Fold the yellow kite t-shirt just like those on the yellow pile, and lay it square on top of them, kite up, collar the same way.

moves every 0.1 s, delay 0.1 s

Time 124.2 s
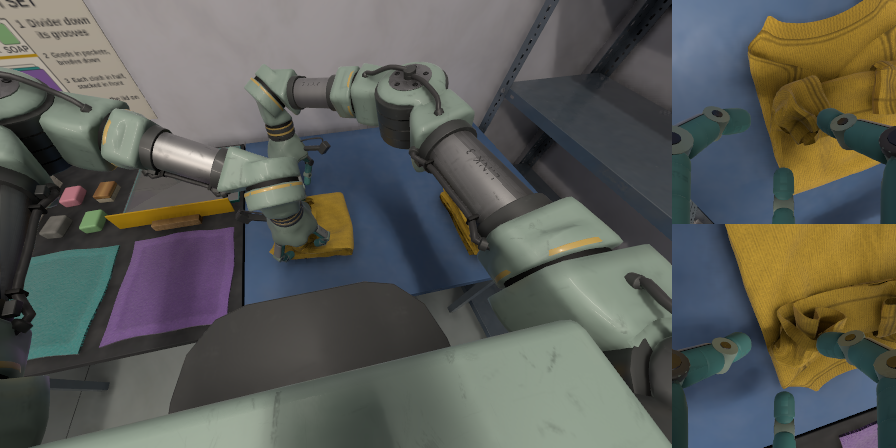C556 R478619360511599487443495418058t500463647i532519647m468519647e531548331 L484619319502598521456482588058t500537646i532481646m468481646e416538304 E488554

R505499499501486510500t500499500i501501500m499500500 L505498500499485505500t500501500i501499500m499500500
R505498499501485510500 L505498500499485505500
R506498499502485510500t500499500i501501500m499501500 L505498501499485505500t500501500i501499500m499499500
R506498499502484510500t500499500i501500500 L505498501499485505500t500501500
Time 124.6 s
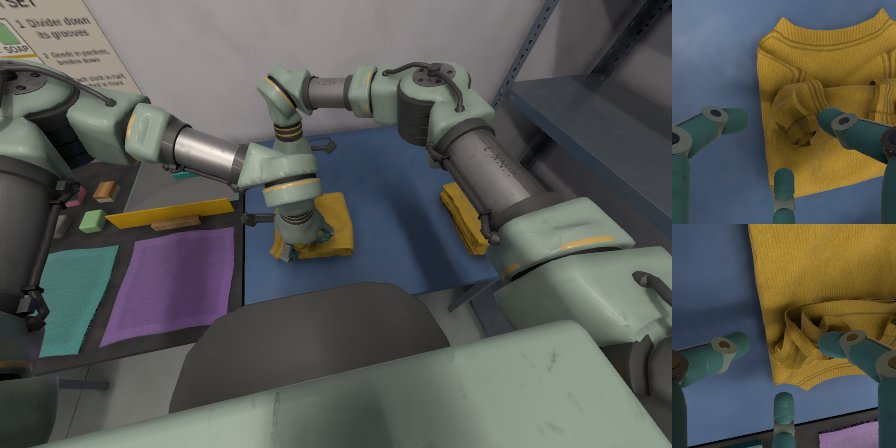C556 R480619360502599489458491410060t500462647i533519647m467519647e538548333 L485619320494598520443480580060t500538646i533481646m467481646e422538307 E488554

R506498499502484510500t500499500i501500500m499501500 L506498501499484505500t500502500i501500500m499499500
R506498499501484510500t500499500 L506498500499484505500t500501500
R506498498501484510500t500499500i501501500m499500500 L506499500499484505500t500501500i501500500m499499500
R506498498501484510500t500499500m499500500 L506499500499485505500
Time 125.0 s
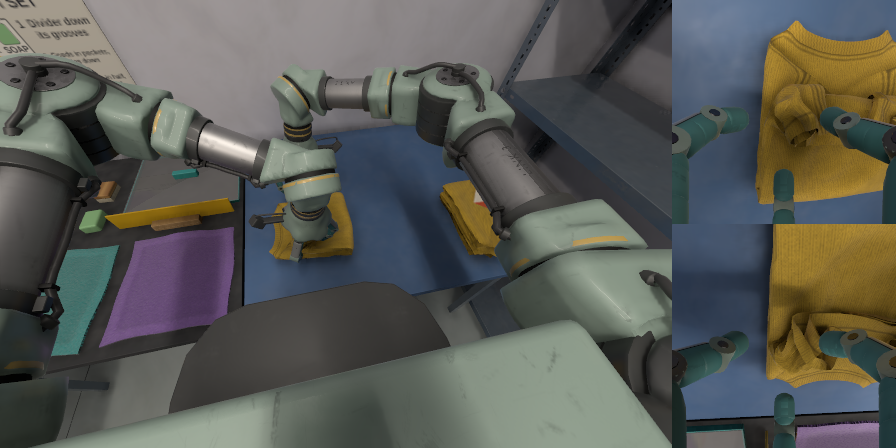C556 R481619360494599490473489404062t500461647i534519647m466520647e546549334 L486619320486598517433478571062t500539646i534481646m466480646e429537309 E488554

R506498498501484511500t500499500i501501500m498501500 L507499501499485505500t500501500i501499500m499499500
R506498498501484510500t500499500 L507498501499485505500i501499500m499500500
R507498498501484510500t500499500i501500500 L507498501499485505500t500501500i501499500m498500500
R506498498501485510500t500499500 L507498501499485505500m499500500
